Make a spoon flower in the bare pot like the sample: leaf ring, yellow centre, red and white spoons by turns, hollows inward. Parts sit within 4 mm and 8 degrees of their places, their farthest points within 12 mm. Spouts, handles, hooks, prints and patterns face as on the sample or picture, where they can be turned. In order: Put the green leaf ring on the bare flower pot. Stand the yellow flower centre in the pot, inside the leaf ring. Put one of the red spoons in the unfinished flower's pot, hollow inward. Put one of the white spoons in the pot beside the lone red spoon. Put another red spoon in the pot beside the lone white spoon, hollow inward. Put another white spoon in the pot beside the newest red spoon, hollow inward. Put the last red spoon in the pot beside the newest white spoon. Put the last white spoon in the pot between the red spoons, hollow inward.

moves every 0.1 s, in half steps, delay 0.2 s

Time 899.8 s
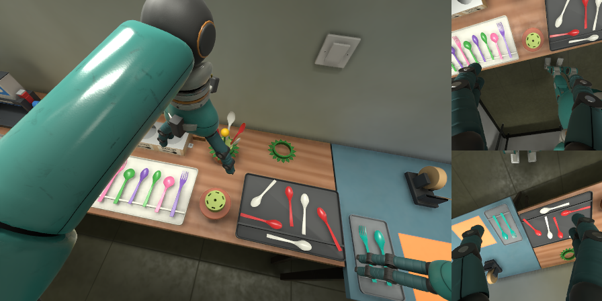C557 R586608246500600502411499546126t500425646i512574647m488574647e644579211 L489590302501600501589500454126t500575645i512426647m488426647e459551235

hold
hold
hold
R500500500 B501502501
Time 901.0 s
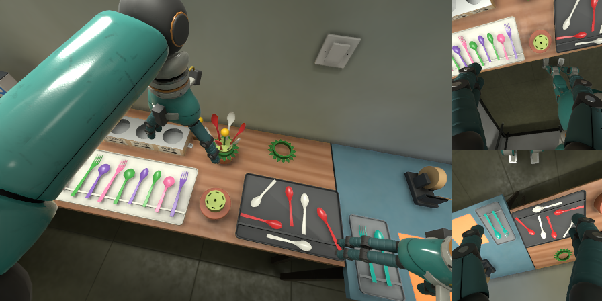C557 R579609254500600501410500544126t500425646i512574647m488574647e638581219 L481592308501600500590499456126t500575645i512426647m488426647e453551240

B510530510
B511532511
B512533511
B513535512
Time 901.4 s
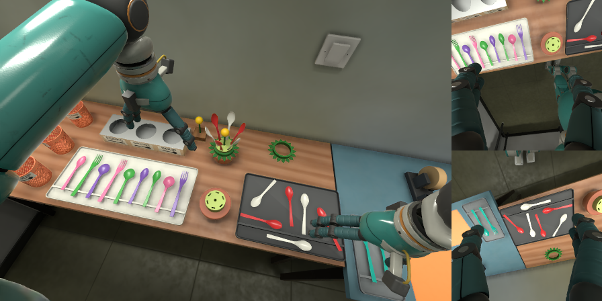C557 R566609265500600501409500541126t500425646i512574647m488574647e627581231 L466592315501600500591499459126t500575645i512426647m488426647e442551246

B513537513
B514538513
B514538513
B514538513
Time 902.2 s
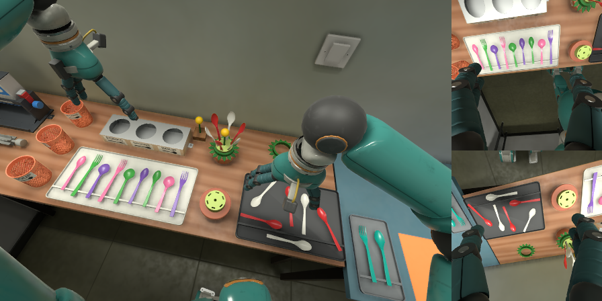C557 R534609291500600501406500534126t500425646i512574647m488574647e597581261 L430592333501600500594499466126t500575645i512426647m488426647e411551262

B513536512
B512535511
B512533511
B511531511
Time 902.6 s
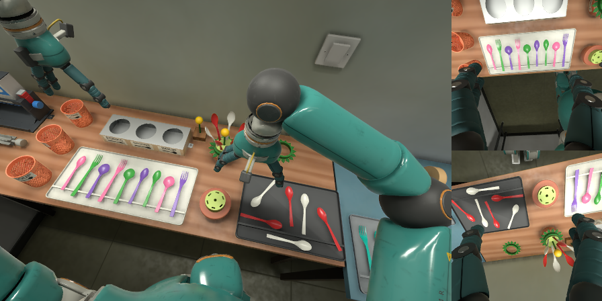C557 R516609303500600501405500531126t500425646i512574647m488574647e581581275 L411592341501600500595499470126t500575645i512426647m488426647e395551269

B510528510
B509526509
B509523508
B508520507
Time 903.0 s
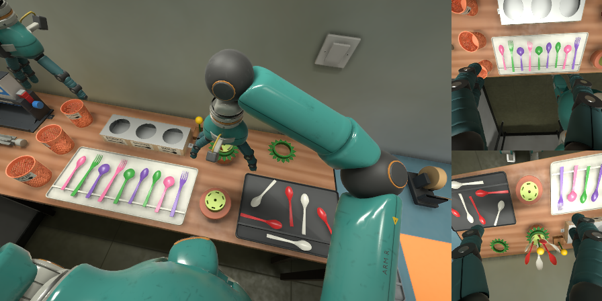C557 R502609312500600501404500527126t500425646i512574647m488574647e567581287 L396592347501600500596499473126t500575645i512426647m488426647e382551275

B506517506
B505514505
B504511504
B503508502
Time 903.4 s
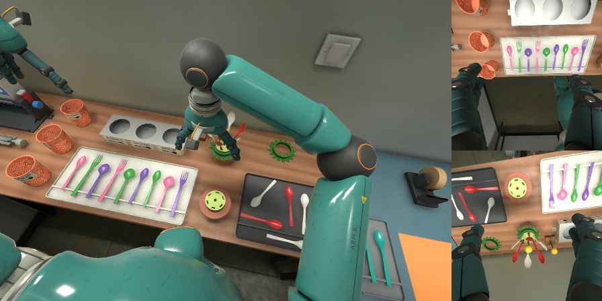C557 R493609317500600501403500526126t500425646i512574647m488574647e558581294 L387592350501600500597499475126t500575645i512426647m488426647e372551278

B501504501
hold
hold
hold
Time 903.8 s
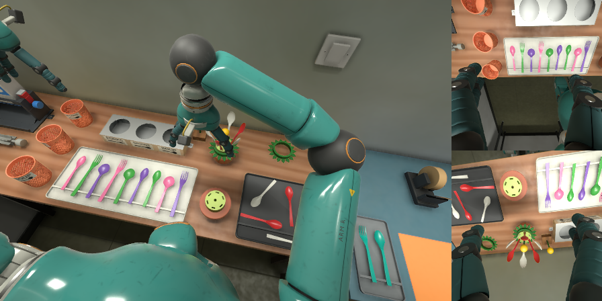C557 R489609319500600500403500525126t500425646i512574647m488574647e554581297 L382592352501600500597499476126t500575645i512426647m488426647e369551280

hold
hold
hold
L500500500502502500500
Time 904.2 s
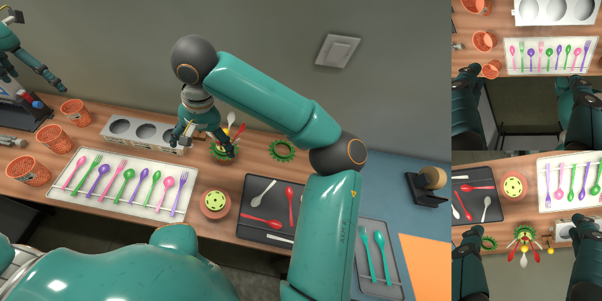C557 R490609319500600501403500525126t500425646i512574647m488574647e554581297 L383592351501600500597499476126t500575645i512426647m488426647e369551279

L498500502504504500500
L496502504506506501500
L493502507508508501500
L493502509512510501500
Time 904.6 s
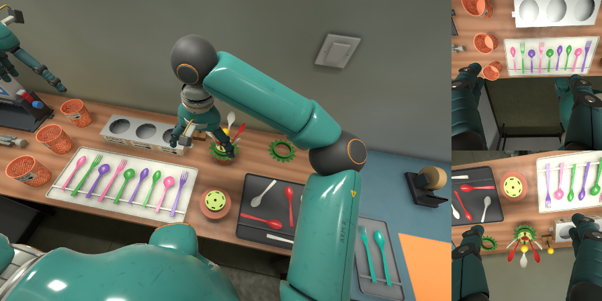C557 R490609319500600501403500525126t500425646i512574647m488574647e554581297 L382592352500600502596500474126t500575645i512426647m488426647e368551279

L495504512514514503500
L495504514518516504500e481506484
L496504516520520504500e480506482
L498502520522524504500e476512482
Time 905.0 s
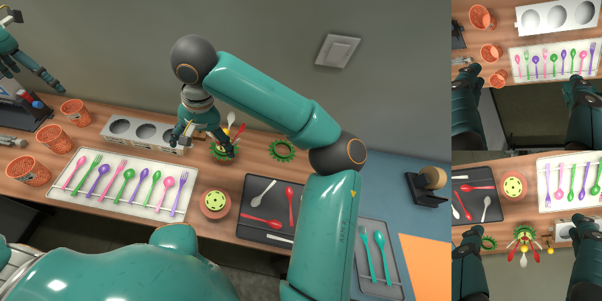C557 R490609319500600501403500525126t500425646i512574647m488574647e554581297 L381592354500600510594504466126t500575645i512426647m488426647e365552277

L502502522526526504500e473516483
L508502525529530507500e469522483
L515498528531534507500e467526485
L525492529535538507500e469528487
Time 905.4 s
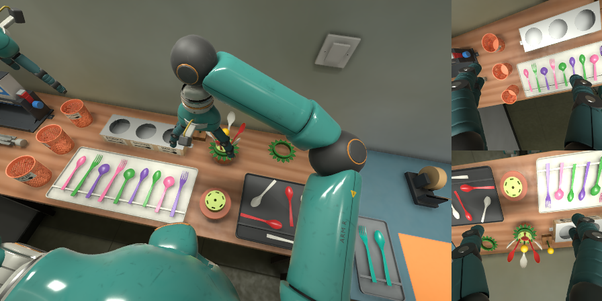C557 R490609319500600500403500525126t500425646i512574647m488574647e554581297 L381593359500596529585515450126t500575645i512426647m488426647e360555273

L536488528537542510500e469532489
L549484529541546512500e468536495
L566472526547550511500e468538495
L582466522553554511500e470544501
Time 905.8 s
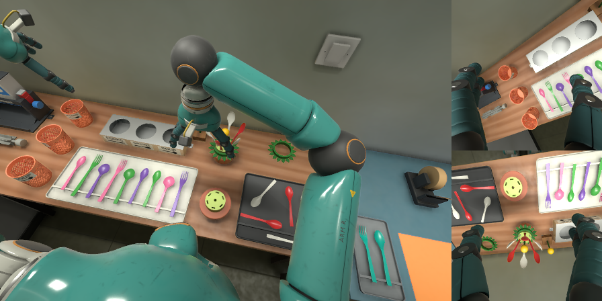C557 R490609319500600500403500525126t500425646i512574647m488574647e554581297 L388591366506584553566537434126t500575645i512426647m488426647e353561270

L596460521559554510500e471552511
L594458529560544502500e476554522
L575466539555530491500e481550526
L550482547544520478500e485550527
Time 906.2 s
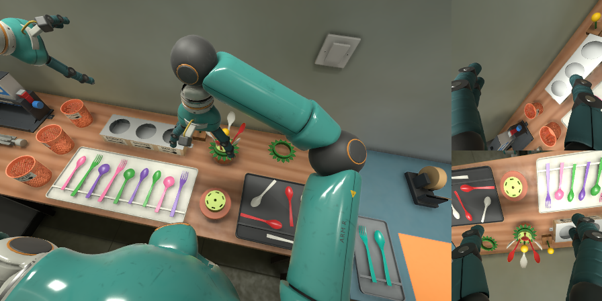C557 R490609319500600501403500525126t500425646i512574647m488574647e554581297 L407582371527557577535569437126t500575645i512426647m488426647e347570271

L529490549537514469500e486550523
L518502544531512467500e488550521
L513516533525514466500e488552517
L512522521523520466500e487552509
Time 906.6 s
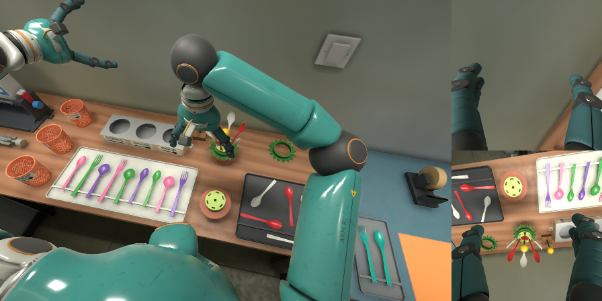C557 R490609319500600501403500525126t500425646i512574647m488574647e554581297 L417578381545524586541580456126t500575645i512426647m488426647e344580276

L512530505521524470500e487552505
L513538487519530474500e488554501
L517540469518536480500e488548495
L522542456521538490500e490546495
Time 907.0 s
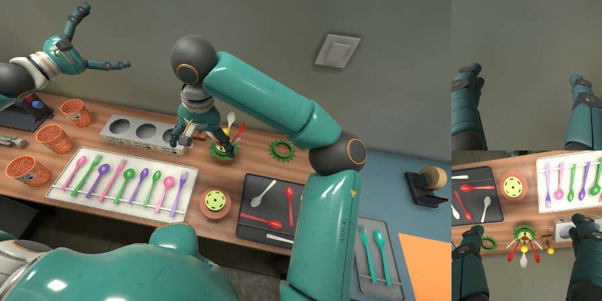C557 R490609319500600501403500525126t500425646i512574647m488574647e554581297 L421582384561498579553575461126t500575645i512426647m488426647e341591278

L532534443531540507500e492538497
L538520437544540522500e496522504
Re500500500 L544514438555538535500e503512512
L544512440564536542500e508508517
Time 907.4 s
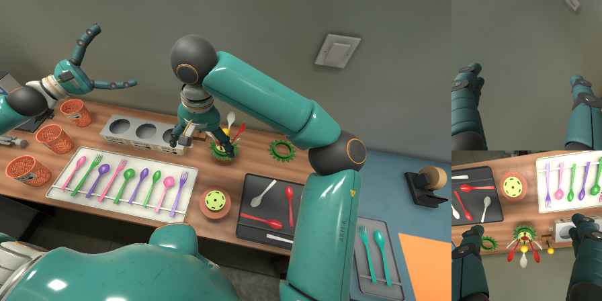C557 R490609319500600501403500525126t500425646i512574647m488574647e554581297 L426590373581483556543582463126t500575645i512426647m488426647e339601277

L540516444570534547500e508500517
L533530451570532549500e510496521
L526540456565530551500e510498521
L516550463561530550500
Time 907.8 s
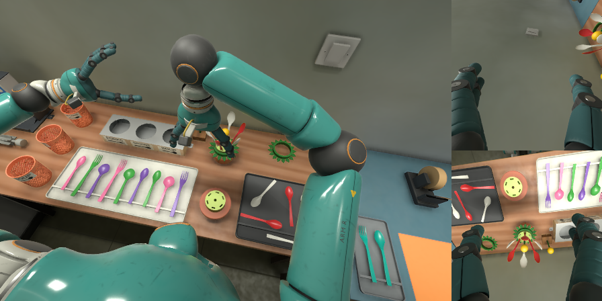C557 R490609319500600501403500525126t500425646i512574647m488574647e554581297 L436594359596492526508600502126t500575645i512426647m488426647e340603280

L505554470557530550500
L494562479552530549500
L485562489548528549500e510494519
L476560496544526548500e510496519
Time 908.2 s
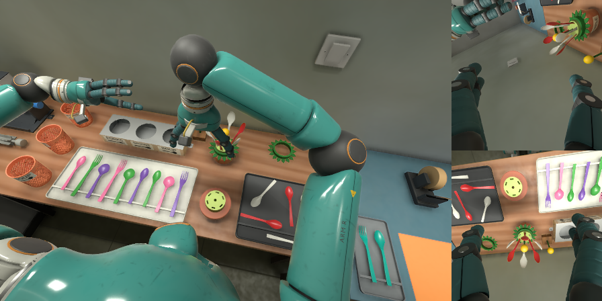C557 R490609319500600501403500525126t500425646i512574647m488574647e554581297 L438606351597522506478585548126t500575645i512426647m488426647e342602284

L470556501540526548500e510496519
L463552506534524545500
L459546512530520545500
L456540516528518543500
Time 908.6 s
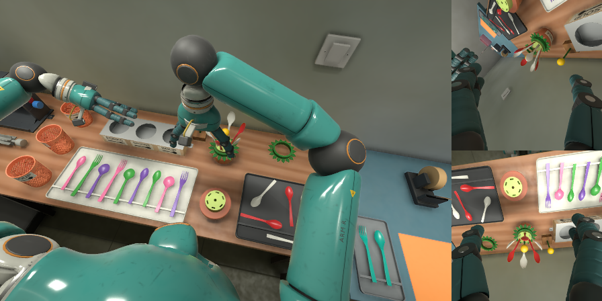C557 R490609319500600501403500525126t500425646i512574647m488574647e554581297 L432620350584554499466554577126t500575645i512426647m488426647e344601288

L454532518524516541500
L454526520520514538500
L454520518517512534500
L456516516515512532500
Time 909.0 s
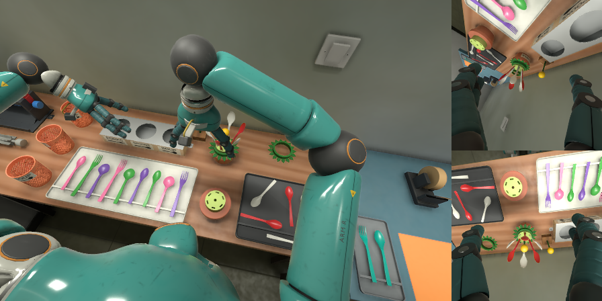C557 R490609319500600501403500525126t500425646i512574647m488574647e554581297 L422629353563577502465526590126t500575645i512426647m488426647e345599290

L460512516513510527500
L464508515510506525500
L469506513508504521500
L475502510506504517500
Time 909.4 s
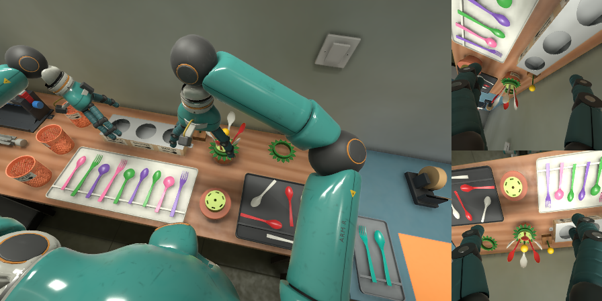C557 R490609319500600501403500525126t500425646i512574647m488574647e554581297 L412633357545589506469509595126t500575645i512426647m488426647e346598292

L479502508505504515500
L485500507503502510500
L492500503
hold
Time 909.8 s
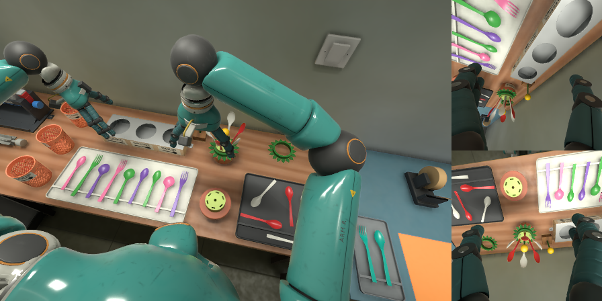C557 R490609319500600501403500525126t500425646i512574647m488574647e554581297 L406633360534594509472501596126t500575645i512426647m488426647e347597293

hold
hold
R521506508t500507500i500493500m500493500e521492490 L514502505t500492500i500508500m500508500
R545514516502502498500t500512500i500488500m500488500e544486480 L529506511t500488500i500512500m500512500
R570524527504506498500t500511500i500489500m500489500e563480468 L548508519t500489500i500512500m500512500
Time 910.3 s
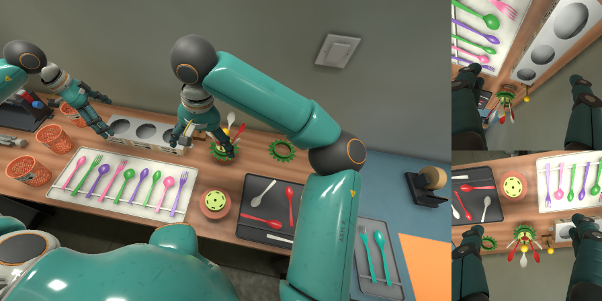C557 R490609319500600501403500525126t500425646i512574647m488574647e554581297 L406633360533594509472500596126t500575645i512426647m488426647e347597293

R587530535502506498500t500504501i500499500m500499500e572474457 L558510522t500491500i500511500m500511500
R597530537504506500500t500513502i500491502m500491502e571474451 L562506524502502500500t500493500i500511500m500511500
R597532535504506498500t500500499i500498500m500498500e565494456 L562510524t500494500i500511500m500511500
R593534537504506498500e555516469 L562510524t500494500i500511500m500511500
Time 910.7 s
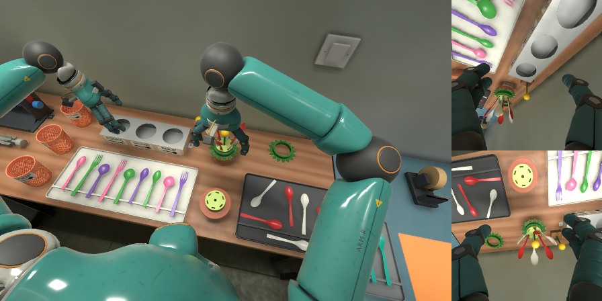C557 R501613323501600502404500527109t500436646i512562647m488562647e566577290 L413635363533594509472501596108t500564646i512438647m488438647e352601301

R590538541504508498500t500499499i500500499m500500499e546524476 L562512524t500494500i500511500m500511500
R584544542504508498500t500517501i500488501m500488501 L562512524t500493500i500511500m500511500
R578544544504506498500t500505501i500498500m500498500 L562504524t500492500i500511500m500511500
R574556547504506498500t500497499i500502499m500502499 L562510522t500491500i500511500m500511500
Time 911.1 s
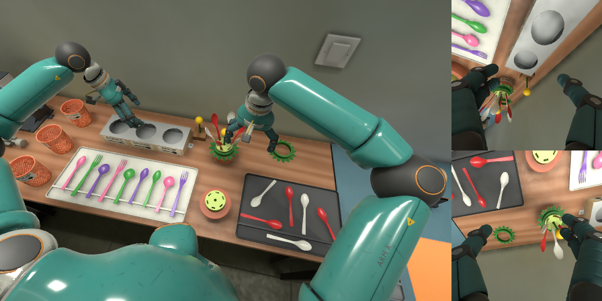C557 R525621332502600505406500533105t500438646i512560647m488560647e579579283 L429638369533594509473500596085t500555646i512452647m488452647e361606311

R567560551504506498500 L562510524t500491500i500505500m500505500
R561566552504506498500i500505499m500505499 L560510524t500491500i500505500m500505500
R557572554506506497500 L560510524t500491500
R555572556506506497500t500499500 L562510524t500500499i500502500m500502500
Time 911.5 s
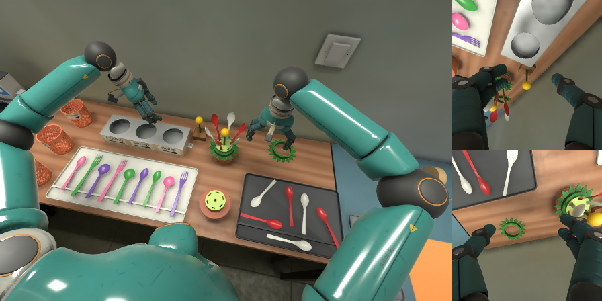C557 R542633343503600508407500537100t500441646i512558647m488558647e585586280 L442639374533594509473500596064t500545646i512464647m488464647e372608319

R555572556504506498500 L562510524t500492498i500508498m500508498
R555574556504506498500 L562510524t500496500i500501500m500501500
R553574555506508499500 L560510524t500492499i500505499m500505499
R549572551506508499500 L558514524t500499501i500497501m500497501
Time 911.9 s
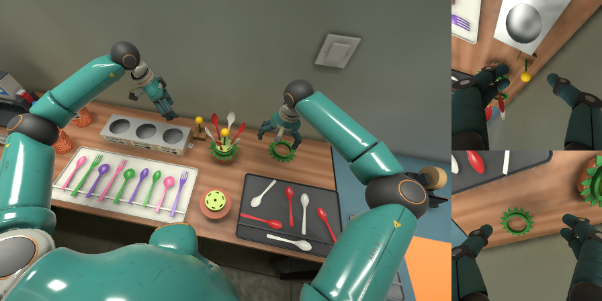C557 R553647353505599510409501541104t500439645i512560647m488560647e585595282 L454641378533594509473500596056t500540646i512466647m488466647e384609326

R546572545506506499500 L554520521
R535572536504504498500 L548530519
R524570524504504498500 L539540514i500498500m500498500
R511558513 L527540511
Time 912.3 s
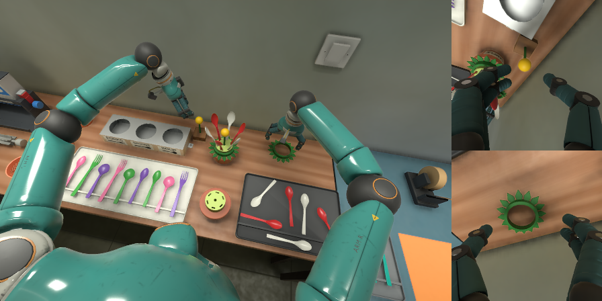C557 R566665366507599514411500546105t500439646i512560647m488560647e581604286 L469645384533594509473500596049t500534646i512468647m488468647e397610330

R504540504502502498500 L516532506
R500518502 L508518501
R500506500
hold
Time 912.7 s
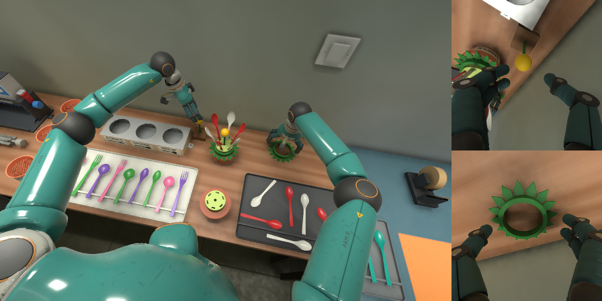C557 R569678369508599515412500548105t500439646i512560647m488560647e579611288 L475653386533594509473500596051t500535646i512467647m488467647e403613331

L498500500500500502500
hold
hold
R502504500t500505500i500496500m500496500 L500510498t500495500i500504500m500504500
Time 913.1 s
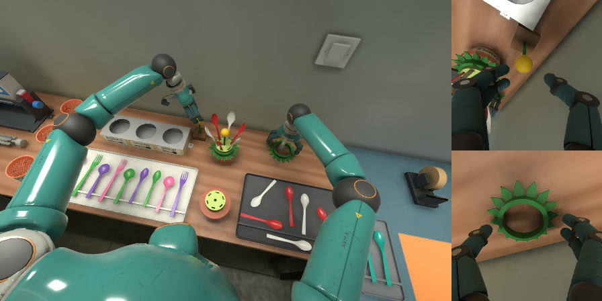C557 R569678369509598515412500548105t500439646i512560647m488560647e578612288 L476654386533594510473500596051t500535646i512466647m488466647e403614331

R504512498t500506500 L502520496t500494500i500505500m500505500
R504520498i500495500m500495500 L504530496i500505500m500505500
R504522498i500495500m500495500 L506532499t500494500i500505500m500505500
R502520498i500495500m500495500 L506528499t500494500i500505500m500505500
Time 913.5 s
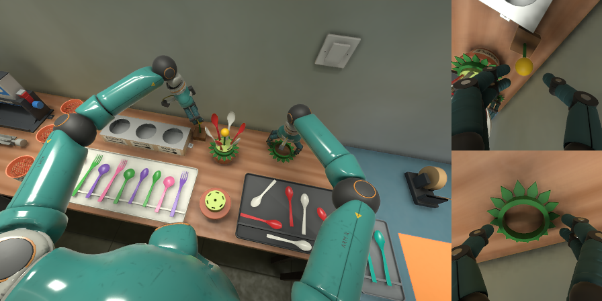C557 R570680369509598515412500548099t500442646i512558647m488558647e579613288 L476656386532594509473500596046t500532646i512469647m488469647e403615330

R500516500t500501500i500495500m500495500 L506520501t500494500i500505500m500505500
Rt500502500i500495500m500495500 L504510500t500494500i500505500m500505500
Rt500503500i500495500m500495500 Lt500494500i500505500m500505500
Rt500504500i500495500m500495500 Lt500494500i500505500m500505500
